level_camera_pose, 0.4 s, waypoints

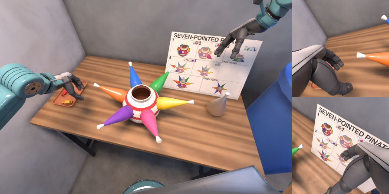R 318 299 452, -43 80 -41, 3 47 88, 96, tips 15 -12 123, 21 106 124, 4 107 125. L -276 414 348, 29 96 7, 31 -3 -95, 48, tips 15 -16 124, 21 -78 125, 4 -79 125. Base. Camera 571, 0 79 61, 100 0 0
R580575363457580459503547588096t500500500i500500500m500500500 L431604337529596507531497405048t500500500i500500500m500500500 B500500500

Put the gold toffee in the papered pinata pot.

R579575363457580459503547588096 L398625350505600500506499400048
